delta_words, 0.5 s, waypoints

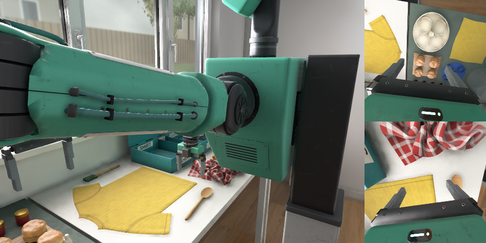R 37 477 1016, 1 100 0, 83 -1 -56, 110. L -320 257 529, 5 100 1, -58 4 -81, 110. Base. Camera 543, 0 24 97, 100 0 0

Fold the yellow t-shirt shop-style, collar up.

R left 1 down 1 L right 40 down 102 away 10 tipaway 2 cw 12 tipright 4 B500501500
